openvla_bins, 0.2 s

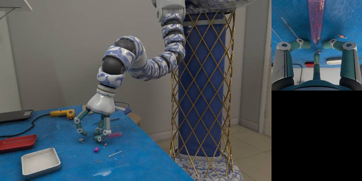R -144 154 668, -31 95 10, -23 3 -97, 34, tips 0 -25 133, 21 12 133, -22 12 133. Camera 290, -4 -98 -20

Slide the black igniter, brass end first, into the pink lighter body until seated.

132 128 129 134 127 107 65 128 128 128 128 128 128 128 128 128
